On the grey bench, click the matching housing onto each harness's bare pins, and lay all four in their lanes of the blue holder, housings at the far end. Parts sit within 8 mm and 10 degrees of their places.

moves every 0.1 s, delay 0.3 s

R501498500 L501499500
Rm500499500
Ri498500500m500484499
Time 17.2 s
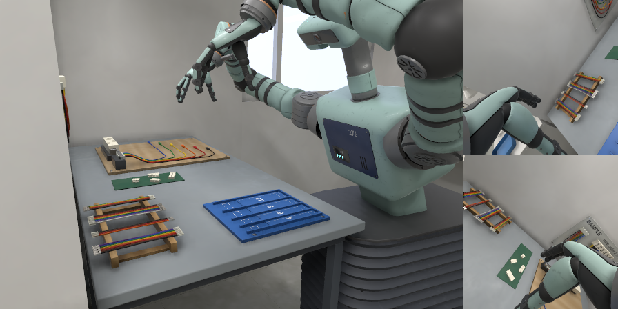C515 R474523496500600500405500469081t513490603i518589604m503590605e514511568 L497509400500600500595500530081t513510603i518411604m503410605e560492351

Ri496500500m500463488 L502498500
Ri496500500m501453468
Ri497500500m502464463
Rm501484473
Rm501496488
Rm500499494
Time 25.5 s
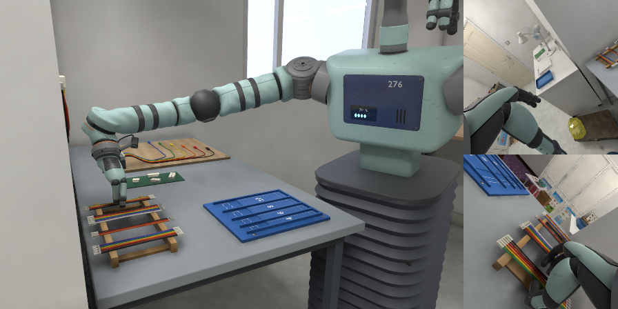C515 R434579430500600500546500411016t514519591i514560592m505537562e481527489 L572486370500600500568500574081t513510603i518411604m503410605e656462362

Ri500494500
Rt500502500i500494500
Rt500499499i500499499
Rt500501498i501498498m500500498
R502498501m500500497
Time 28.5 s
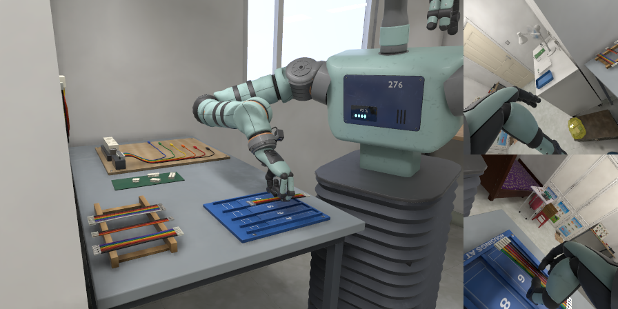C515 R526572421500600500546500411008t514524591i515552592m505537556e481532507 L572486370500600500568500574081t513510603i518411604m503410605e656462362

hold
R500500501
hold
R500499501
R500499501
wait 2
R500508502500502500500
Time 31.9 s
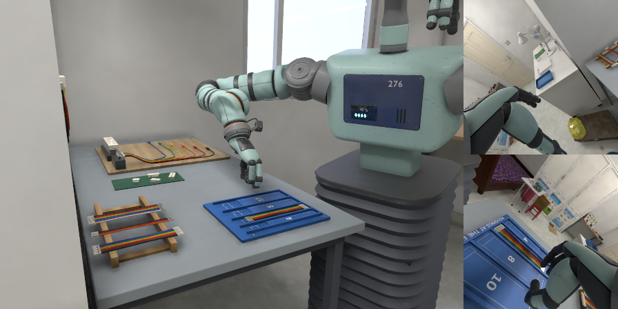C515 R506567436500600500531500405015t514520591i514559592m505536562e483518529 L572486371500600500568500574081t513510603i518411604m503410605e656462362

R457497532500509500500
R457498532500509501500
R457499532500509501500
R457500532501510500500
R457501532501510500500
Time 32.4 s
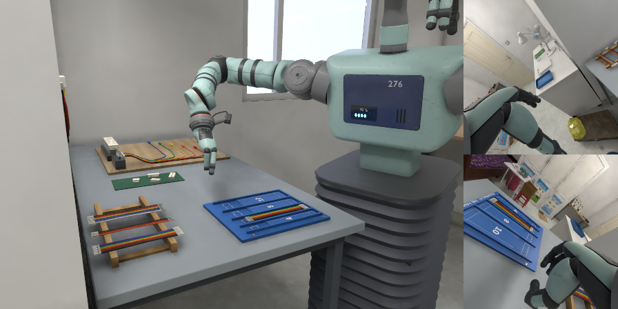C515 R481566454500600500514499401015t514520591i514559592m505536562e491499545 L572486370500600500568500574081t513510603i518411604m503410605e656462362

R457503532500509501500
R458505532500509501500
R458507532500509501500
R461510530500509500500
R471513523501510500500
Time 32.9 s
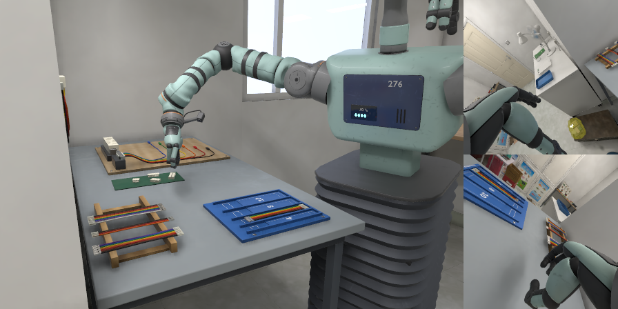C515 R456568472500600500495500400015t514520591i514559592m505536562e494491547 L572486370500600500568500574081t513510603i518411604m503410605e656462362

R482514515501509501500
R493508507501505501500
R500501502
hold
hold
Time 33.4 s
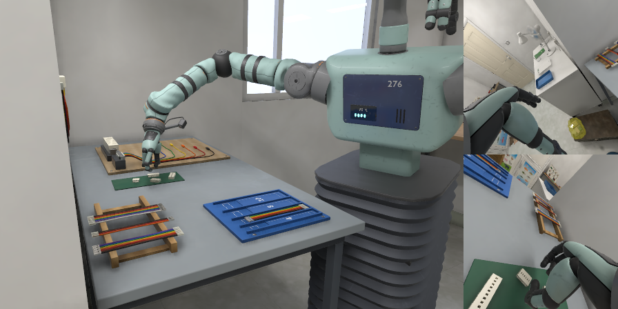C515 R442574482500600500480500402015t514520591i514559592m505536562e494497548 L572486371500600500568500574081t513510603i518411604m503410605e656462362

hold
hold
R502498500
R503497500
hold
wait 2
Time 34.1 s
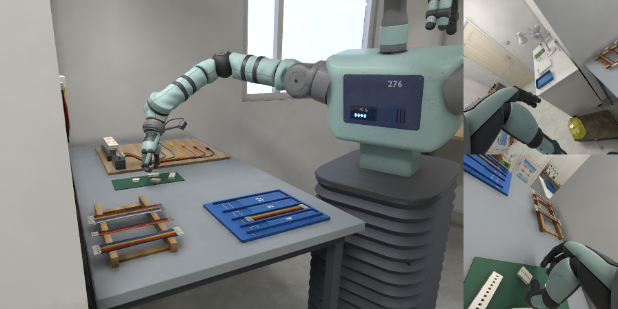C515 R442575482500600500480500402015t514520591i514559592m505536562e494497548 L572486370500600500568500574081t513510603i518411604m503410605e656462362

R503511498499501500500
R504522497499502500500
R503520498
R502512500
R502505500
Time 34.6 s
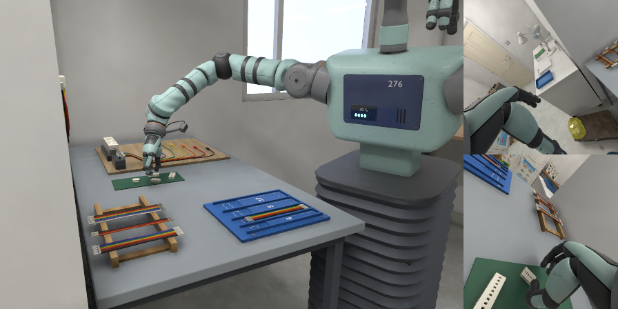C515 R443580481500600500479500402015t514520591i514559592m505536562e493502548 L572486370500600500568500574081t513510603i518411604m503410605e656462362

hold
hold
hold
Rt500503500i500498501
Rt500505500i500496501
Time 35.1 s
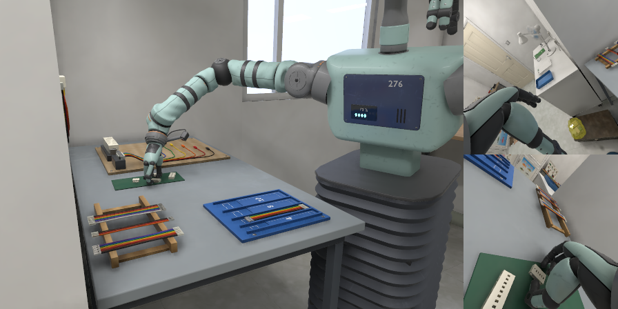C515 R443583481500600500478499402015t514520591i514558591m505536562e493505548 L572486370500600500568500574081t513510603i518411604m503410605e656462362

Ri501495501
Ri501495500
Rt501502500i501495500
Ri500495500
Rt500502500i500495500
Rt500502500i500495500
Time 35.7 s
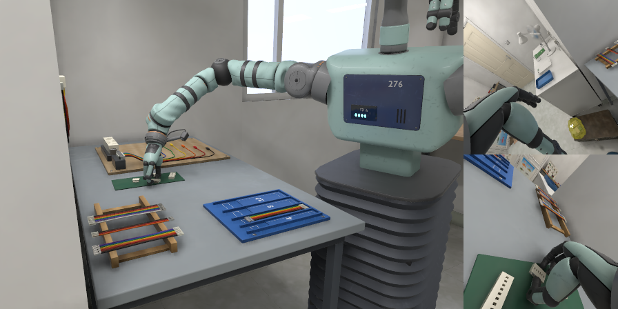C515 R443583481500600499478499402008t514525591i515554591m505536562e493505548 L572487370500600500568500574081t513510603i518411604m503410605e656462362

Rt500500499i500499499m500500499
Rt500502498i500498498m500500497
R501500502
R502496501t501503499i501496499m500500497
R503492499m500500497
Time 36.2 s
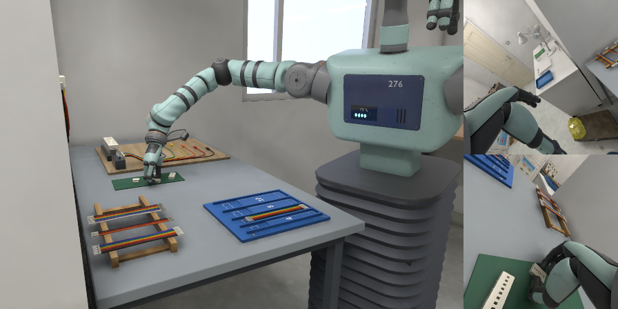C515 R443583481500600500478499402006t514525590i515551591m505536562e493505548 L572486370500600500568500574081t513510603i518411604m503410605e656462362

R506487495
R511484490500501500500
R519483480500506500500t500503499m500500497
R526482471500511500500
R532483464500513500500
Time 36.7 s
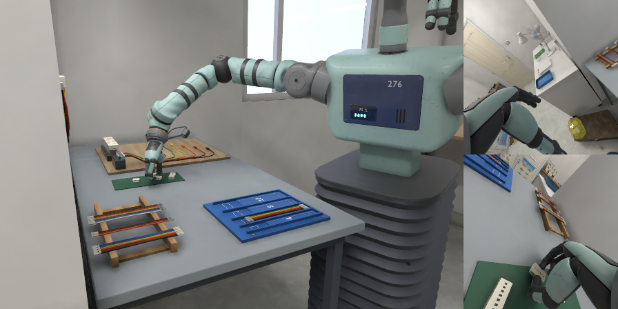C515 R445579478500600500478500403005t515526590i516551591m506537557e493500548 L572486371500600500568500574081t513510603i518411604m503410605e656462362

R536486460500514499500
R536489459500515499500
R535491458500515500500
R535493458499515501500
R535494458499515500500
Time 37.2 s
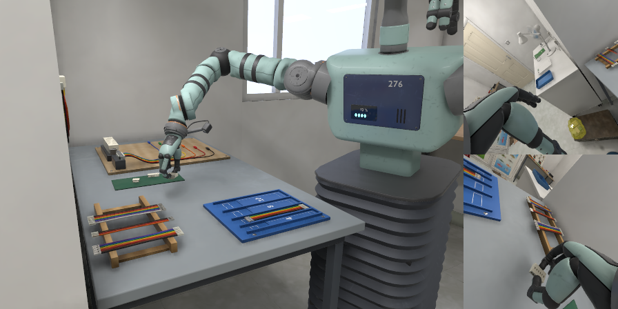C515 R463572458501600501455501411005t515526590i516551591m506537555e491498544 L572486370500600500568500574081t513510603i518411604m503410605e656462362

R536495458499515500500
R536497458500515500500
R536499458500514500500
R537501458500514500500
R536503459500514501500
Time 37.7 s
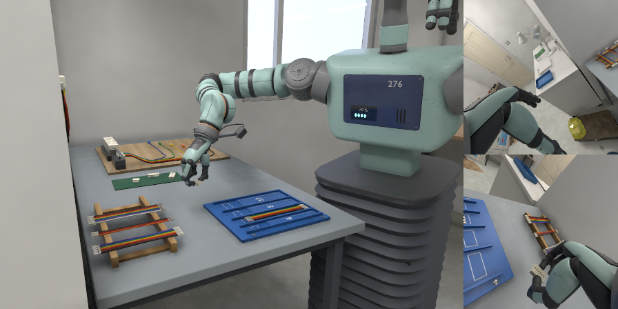C515 R482570435501600500432500427005t515526590i516551591m506537555e482521525 L572486370500600500568500574081t513510603i518411604m503410605e656462362

R535506461500514501500e507520433
R527510471500515501500
R517512482500514500500
R508507492499508500500
hold
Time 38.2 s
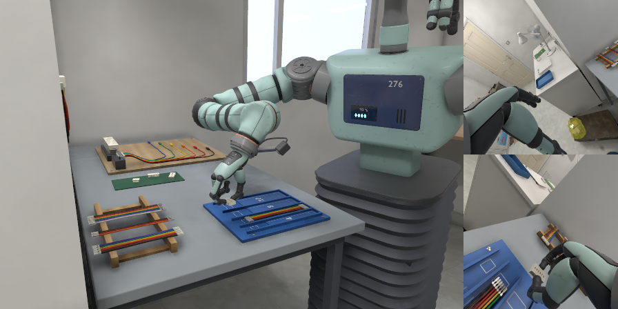C515 R500573413500600500415500448005t515526590i516551591m506537555e483535491 L572487370500600500568500574081t513510603i518411604m503410605e656462362

R500499502
R501499502500500500500
hold
hold
hold
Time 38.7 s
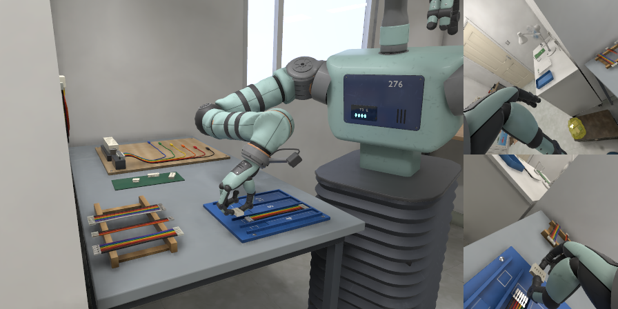C515 R502576411499600500411499454005t515526590i516551591m506537555e485537486 L572486370500600500568500574081t513510603i518411604m503410605e656462362

R500498501
R499499501
R499499502
hold
hold
hold
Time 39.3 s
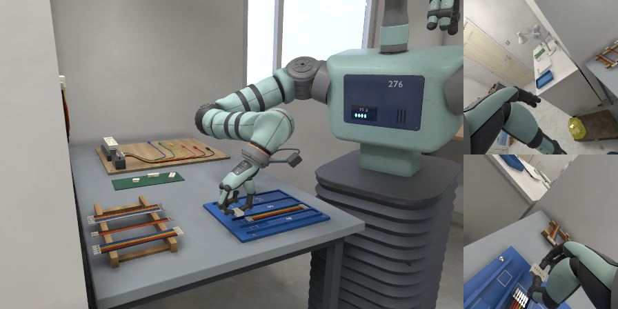C515 R502576411500600500411500454005t515526590i516551591m506537555e485537487 L572486370500600500568500574081t513510603i518411604m503410605e656462362

R500507502500502499500
R499514502500504499500
R499512502
R501506501
R501503501
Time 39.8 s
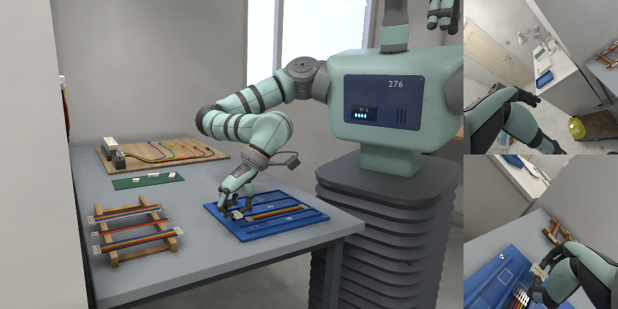C515 R501579411500600500410500457005t515526590i516551591m506537555e486539487 L572487370500600500568500574081t513510603i518411604m503410605e656462362

hold
hold
R501499501
hold
hold
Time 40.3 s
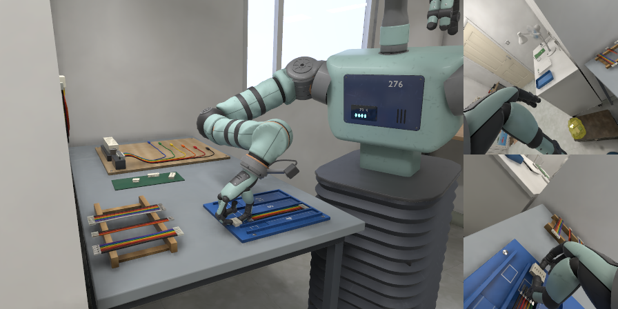C515 R501582411500600500410500457005t515526590i516551591m506537555e486540488 L572486370500600500568500574081t513510603i518411604m503410605e656462362

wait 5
Rt500502500i500498499
R501498501t500500499i500499500
Rt500499500i500501500
R501497500t500498500i500502500
R501496500t500497501i500503500
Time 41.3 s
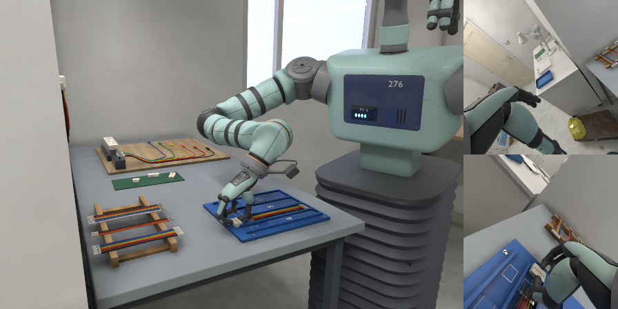C515 R501582411500600500410500457006t515525590i515551591m506537555e486540488 L572487370500600500568500574081t513510603i518411604m503410605e656462362

R500495501t500497500i500503500
R498493499499499503500t499492500i499509500m500500503
R495491496497498507500t498490500i498514500m500500505
R494493495496498508500t498491501m500500505
R494496496496498508500t499494500m500500504
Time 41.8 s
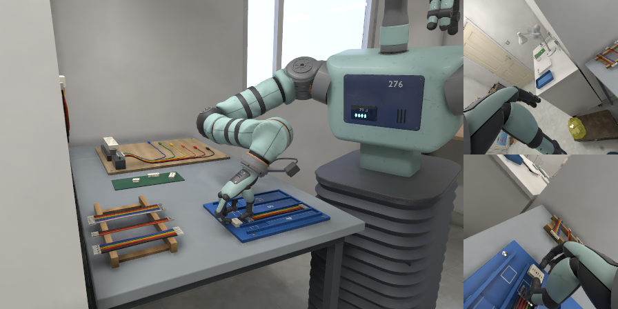C515 R501580411498600499410498457013t514521590i515556591m506537555e486539487 L572486370500600500568500574081t513510603i518411604m503410605e656462362

R494498496497499505500m500500503
R493499497
R495501498
R498503500
R502502502
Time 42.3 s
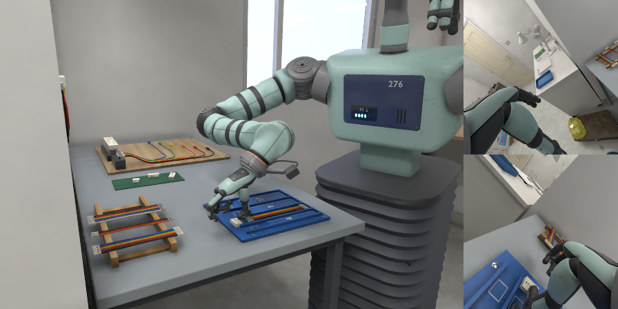C515 R497579408488599494412487455028t513511590i513568591m506536562e486539487 L572486370500600500568500574081t513510603i518411604m503410605e656462362

R505501503
R507501504
R508501505
R509501506
R509501506
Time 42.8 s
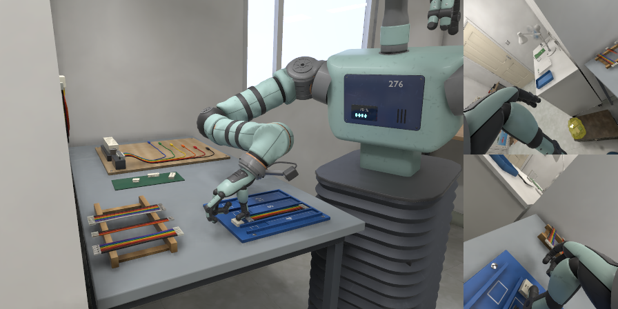C515 R497579408488599494412487455027t512512590i513568591m506536562e486540487 L572486370500600500568500574081t513510603i518411604m503410605e656462362

R508500505502500497500t501498501
R506499504504500493500e498495498
R510501506505500491500
R516503509505500490500
R518503510504500491500t500499500
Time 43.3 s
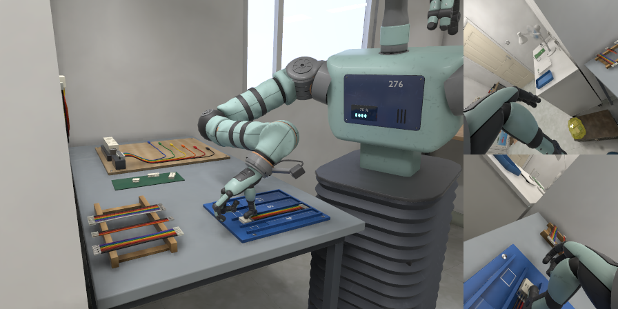C515 R502579411492600496412491454028t513512591i513568591m506536562e487541487 L572487370500600500568500574081t513510603i518411604m503410605e656462362

R517503510504500493500t499498500
R514500508t499499500
R510500505t500499500
R505500503
hold
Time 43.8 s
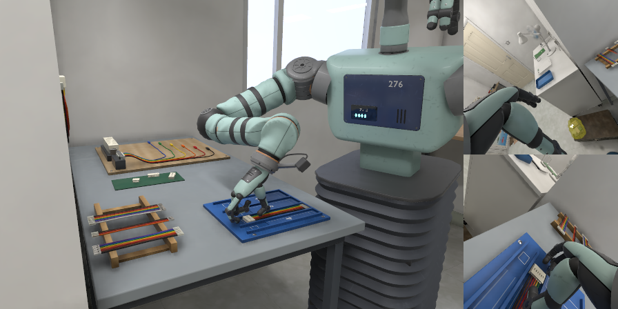C515 R510581415507600504411508454028t512511591i513568591m506536562e487540487 L572486370500600500568500574081t513510603i518411604m503410605e656462362

hold
R504500503
R508501505
R513501507
R516501509t501498500
